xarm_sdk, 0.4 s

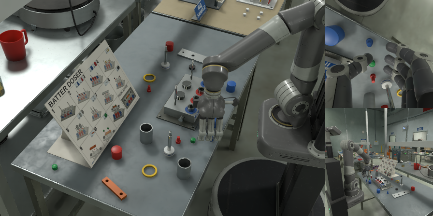R 367 196 888, -2 11 -99, -24 96 12, 26, tips 0 -26 176, 30 23 178, 0 23 178, -30 23 178. Base. Camera 352 1274 2017, 13 -71 -69, -98 -20 3
arm.set_servo_cartesian([366.6, 196.4, 887.8, 173.3, 0.3, -166.1])
arm.set_gripper_position(143)
arm.move_thumb(0.0, -25.7, 175.7)
arm.move_index(30.3, 23.2, 177.8)
arm.move_middle(0.0, 23.1, 177.8)
arm.move_ring(-30.3, 23.1, 177.8)
base.move(0.0, 0.0, 0.0)

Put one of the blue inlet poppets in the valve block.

arm.set_servo_cartesian([366.4, 195.7, 884.7, 173.8, 0.2, -165.6])
arm.set_gripper_position(146)
arm.move_thumb(0.0, -26.3, 175.6)
arm.move_index(30.3, 23.5, 177.9)
arm.move_middle(0.0, 23.5, 177.9)
arm.move_ring(-30.3, 23.5, 177.9)
